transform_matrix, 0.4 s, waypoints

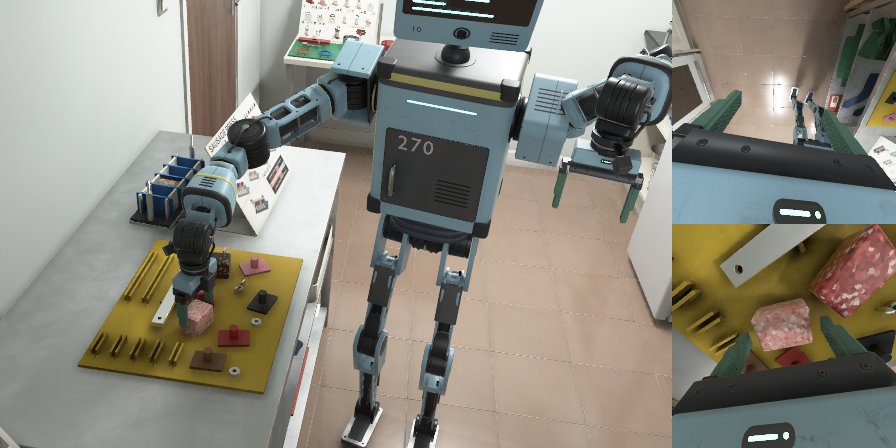R 563 -427 65, -1 -1 -100, -100 9 1, 94. L 479 354 506, 0 0 -100, 0 -100 0, 110. Base. Camera 1676 225 1130, -81 -24 -54, -33 94 7
right matrix: -0.091 -0.996 -0.013 0.563 -0.996 0.091 -0.009 -0.427 0.010 0.012 -1.000 0.065; gripper: 0.094
left matrix: 1.000 0.001 0.000 0.479 0.001 -1.000 0.000 0.354 0.000 0.000 -1.000 0.506; gripper: 0.110
base: 0.000 0.000 0.000

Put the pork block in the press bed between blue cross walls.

right matrix: -0.092 -0.996 -0.010 0.562 -0.996 0.092 -0.009 -0.428 0.010 0.010 -1.000 0.062; gripper: 0.068
left matrix: 1.000 0.001 0.001 0.479 0.001 -1.000 0.000 0.354 0.001 0.000 -1.000 0.506
